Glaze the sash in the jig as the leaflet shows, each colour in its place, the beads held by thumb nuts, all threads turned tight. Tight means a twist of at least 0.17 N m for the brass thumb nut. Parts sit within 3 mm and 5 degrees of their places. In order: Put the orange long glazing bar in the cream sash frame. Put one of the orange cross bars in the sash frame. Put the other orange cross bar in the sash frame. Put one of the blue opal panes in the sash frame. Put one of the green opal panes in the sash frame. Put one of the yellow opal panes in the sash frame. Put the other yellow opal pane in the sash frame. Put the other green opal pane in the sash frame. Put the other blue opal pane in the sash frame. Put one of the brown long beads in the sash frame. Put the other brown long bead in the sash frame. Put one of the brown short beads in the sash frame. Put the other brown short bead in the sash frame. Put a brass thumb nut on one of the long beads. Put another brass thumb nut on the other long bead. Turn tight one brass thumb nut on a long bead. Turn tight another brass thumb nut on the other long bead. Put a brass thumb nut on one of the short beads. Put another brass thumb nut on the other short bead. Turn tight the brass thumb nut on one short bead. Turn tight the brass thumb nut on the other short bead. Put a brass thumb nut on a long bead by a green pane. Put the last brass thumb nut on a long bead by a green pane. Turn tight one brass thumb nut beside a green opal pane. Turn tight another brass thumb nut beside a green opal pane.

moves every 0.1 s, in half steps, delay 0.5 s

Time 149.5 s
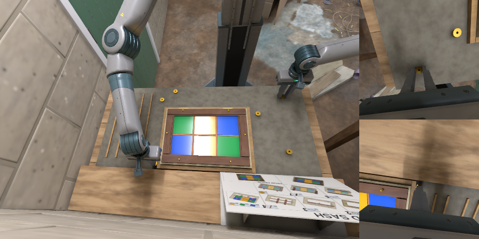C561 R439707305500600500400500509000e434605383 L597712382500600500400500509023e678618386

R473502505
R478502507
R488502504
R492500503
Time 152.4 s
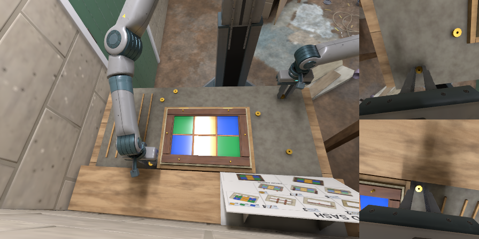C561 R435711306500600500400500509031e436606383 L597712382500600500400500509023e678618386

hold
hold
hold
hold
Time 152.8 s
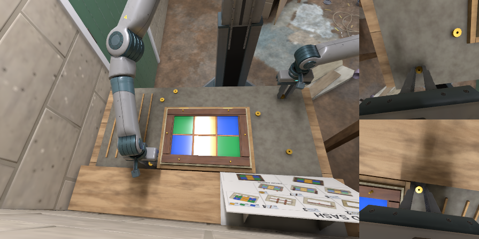C561 R435712306500600500400500509031e437607382 L597712382500600500400500509023e678618386

hold
R501488503 L502490501e501490492
R501472503 L501476503e504486489
R499442502 L501444503e510474485
R501416503 L499418502e512470481
R512410502 L490412498e503472475
R528422504 L474424495500496500500e484484468
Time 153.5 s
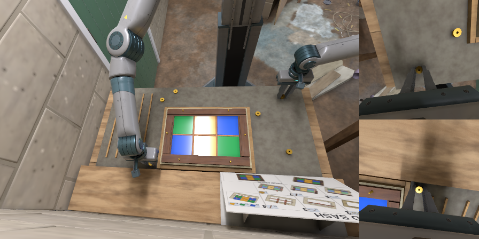C561 R435712306500600500400500509023e437607382 L597712382500600500400500509023e678618386

R564446507500496500500 L437448485500484500500
R599466505500492500500 L401468473500466500500
R630486506500478500500 L365482462500436500500
R645502508501466498500e542510469 L341488457500408500500e345578463
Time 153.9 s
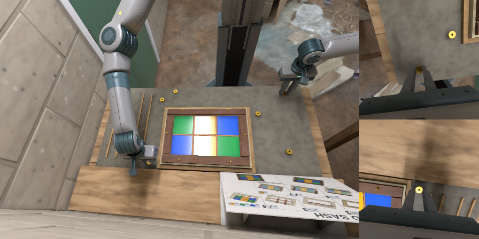C561 R435703305500600500400500509023e432604384 L597703381500600500400500509023e679615384

R632512507501456498500 L327494454500386500500e329584478
R609518507500456500500 L321500454498374499500e319584493
R568516506500464500500 L321506454498368499500e315580509
R538510506500476500500 L325512455498370499500
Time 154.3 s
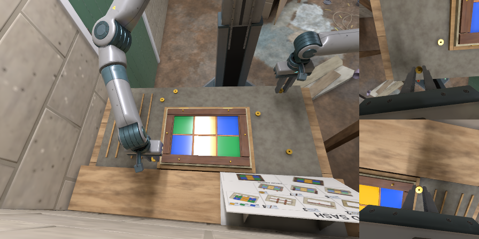C561 R445695306500600499400500506023e427600386 L587695379500600500400500497023e673615379

L342516460497382501500
L367516467497398501500
R503498503500498500500 L409514476497428501500
R504498501 L445508486497454501500
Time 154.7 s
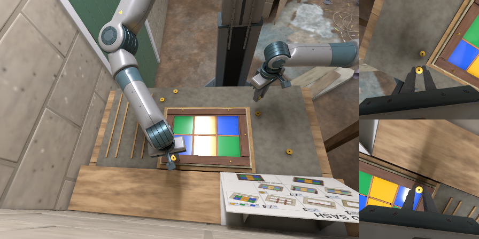C561 R466697306500600500401500484023e433601382 L559694371500600501420501439023e647628374

L476504491
hold
hold
hold
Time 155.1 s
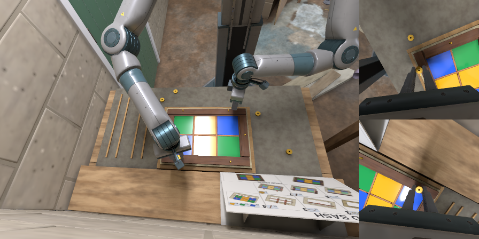C561 R468698307500600500403500476023e435602380 L534697364500600501473501404023e619639378

hold
hold
L503498503
L506498502
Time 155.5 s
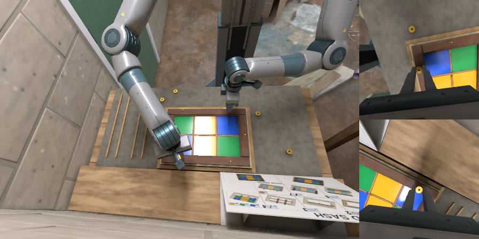C561 R469698306500600500403500476023e436602380 L529698363500600500487500401023e611640381

hold
hold
L504498501
hold
hold
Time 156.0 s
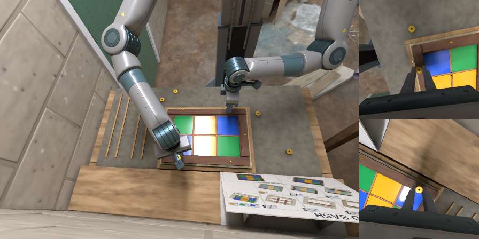C561 R468698306500600500403500476023e435602380 L528698363500600500487500401023e611640381

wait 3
R501502503 L501504503
R501506503 L501508503
R502510501 L501512503
R502510501 L501512503
R502510501500500500500 L502510501
R501508503 L502510501
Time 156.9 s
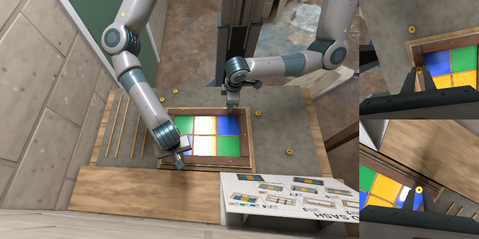C561 R468698306500600500403500476023e435602380 L529698363500600500487500401023e612640381

R501508503 L502508501
R501506503500508500500 L501508503500508500500
R499502502499546502500 L501504503500546500500
R501500503500592500500 L501502503498592499500
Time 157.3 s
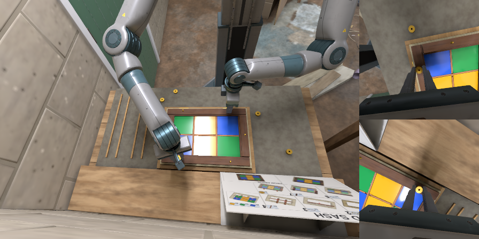C561 R468700306500600500403500476023e436603380 L529700363500600500487500401023e612641381

R501500503500630500500 L501502503500632500500
R502500501500648500500 L501502503500650500500
R502500501500654500500 L501502503500658500500
R502500501500656500500 L501502503499660502500
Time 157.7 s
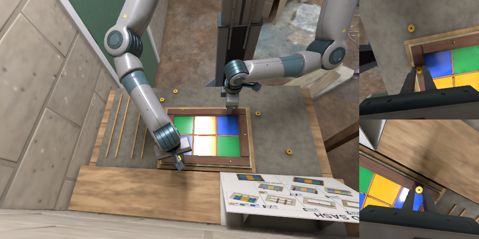C561 R469702306500600500403500476023e437604380 L529701363500600500486500401023e612641382

R500500500500658500500e516520504 L501502503499660502500e499430434
R499500502500658500500 L501502503500660500500
R499500502500658500500 L501502503500660500500
R499500502500658500500 L501502503500660500500
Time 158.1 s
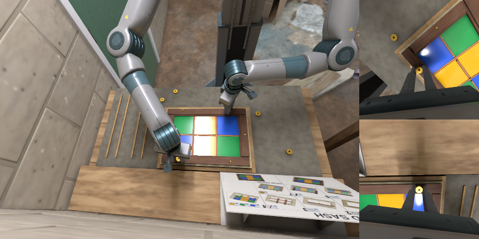C561 R469702306500600500406500535023e438607381 L529701363500600500432500426023e613634373

R499500502500658500500 L501502503500660500500
R499500502500658500500 L501502503500660500500
R499500502500658500500 L501502503500660500500
R499500502500658500500e522524504 L501502503500660500500
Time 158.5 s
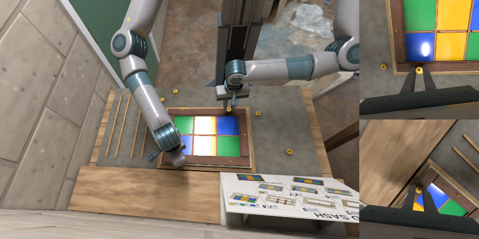C561 R469702306500600500468500595023e439610383 L529701363500600500400500507023e613623363

R499500502500658500500 L501502503500660500500
R499500502500658500500 L501502503500660500500
R499500502500658500500 L501502503500660500500e466436470
R499500502500658500500 L501502503500660500500
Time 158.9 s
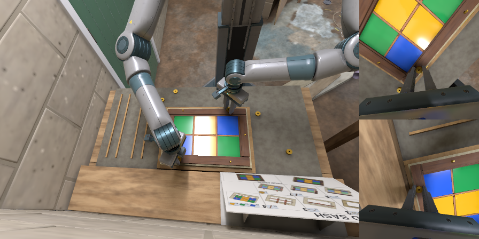C561 R469702306500600500543500590023e441615385 L529701363500600500434500576023e610613355

R499500502500658500500 L501502503500660500500
R501500503500658500500e532526506 L501500503500660500500
R501500503500658500500 L503500503498660499500
R501500503500658500500 L503500503498660499500
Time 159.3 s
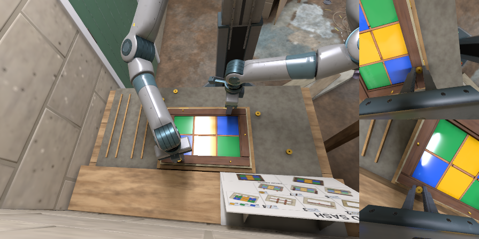C561 R469702306500600500597500524023e444619387 L529702363500600500518500598023e606602349

R501500503500658500500 L501500503498660499500
R501500503500658500500 L501500503500660500500
R501500503499658502500e544526504 L501500503500660500500
R501500503499658502500 L501500503500660500500
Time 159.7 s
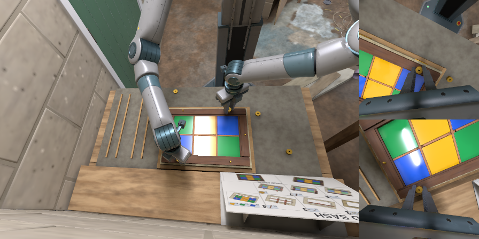C561 R468702306500600500573500431023e448624389 L529702363499600500593500537023e601592345

R501500503500658500500 L501500503498660499500e453454499
R501500503500652500500 L502500501498654499500
R501500503500614500500 L502500501498616499500
hold
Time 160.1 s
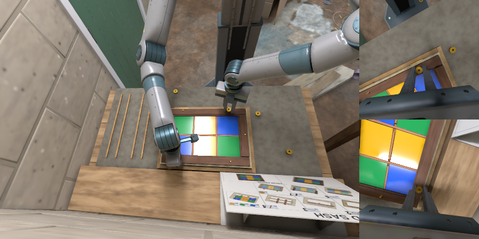C561 R468702306500600500493500400023e454629390 L529702363500600500587500450023e594584343

R501500503499526502500 L502500501500528500500
L502500501500508500500
hold
R501500503500500500500
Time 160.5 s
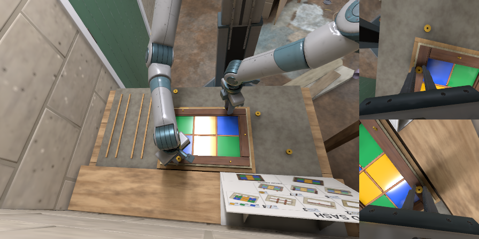C561 R468702306500600500419501442023e461633392 L529702363500600500516500401023e587576343

hold
R501500503500478500510 L501500503500476500510e515516499
R499500502500430500508 L501502503500430500508
R500498500500384500500e461474490 L502502501500384500500
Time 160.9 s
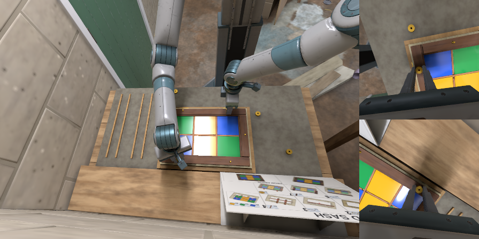C561 R468702306500600500405500467023e464635392 L529702363500600500486500401023e585574343

R501494498500356500500 L502500501500354500500
R502494501500346500500 L504498501498344499500
R503498503500344500500 L503498503500340500500
R503496503500344500500 L504498501498340499500
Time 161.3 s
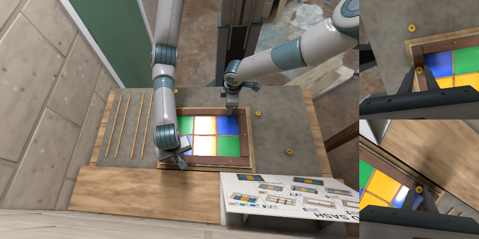C561 R468702307500600500407501463033e464635392 L529702363500600500492500400033e585574343

R503498503501342498500e463464486 L502498501499340502500
R501498503501342498500 L502498501499340502500
R499498502501342498500 L502498501499340502500
R501498503501344498500 L501500503500340500500
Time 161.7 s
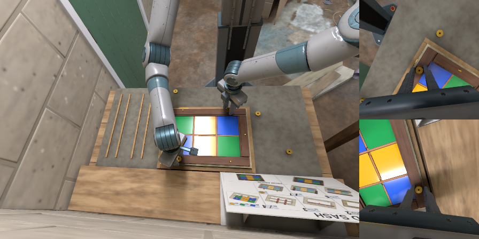C561 R468702306500600500460500408031e457631391 L529702363500600500565500424031e592581343

R501496503500344500500 L501500503500340500500
R503496503500342500500 L501500503500340500500
R501496503500342500500 L504498501498340499500
R503498503500342500500e482466480 L504498501498340499500
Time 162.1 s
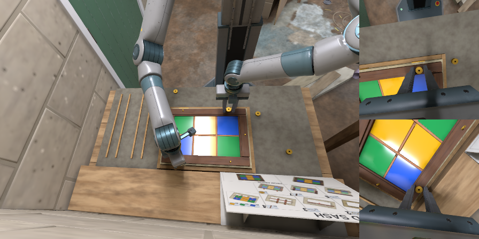C561 R468702306500600500546500411031e451626390 L529702363500600500600500503031e599590344

R501498503500342500500 L501498503498340499500
R501496503500344500500 L502500501500340500500
R501496503500344500500 L502500501499340502500
R501496503500342500500 L504500501497340501500
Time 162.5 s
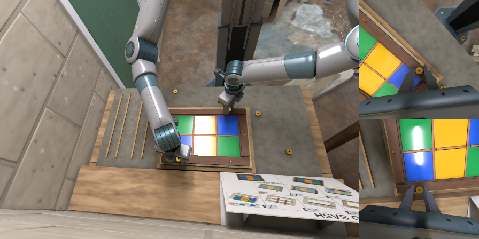C561 R468702306500600500598500479031e446622388 L529702363500600501560500580031e605600348

R501496503500342500500 L504500501498340499500e516560542
R504498501500342500500 L501500503498340499500
R501498503500342500500 L501498503500340500500
R501498503500342500500 L501498503500340500500
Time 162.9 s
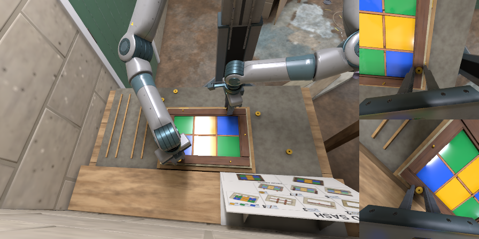C561 R468702306500600500578500562031e442616386 L529702363500600501474499597031e609610353

R501498503500342500500 L502498501498342499500
R502496501500342500500 L501500503498342499500
R502496501500344500500e498474482 L501500503498340499500
R501496503500344500500 L501500503498340499500
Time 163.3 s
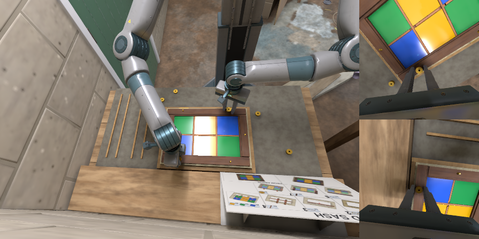C561 R468702306500600500501500600031e440612384 L529702363500600500408500540031e613620360

R501496503500346500500 L504498501500344500500
R503498503500382500500 L504498501500382500500
R502498501500470500500 L504500501498470499500
R504498501500558500469 L502500501498560499470
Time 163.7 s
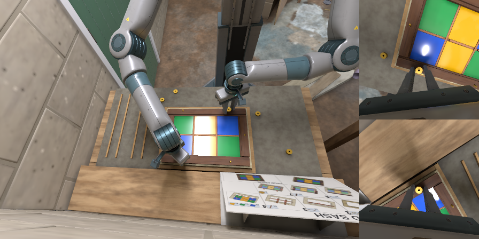C561 R468702306500600500423500564031e438609382 L529702363500600500411500454031e614631370

R504498501500620500500 L502498501498622499500
R499498502500648500500e509516505 L503498499500648500500
R499498502500656500500 L504498501500658500500
R499498502500658500500 L504498501500662500500
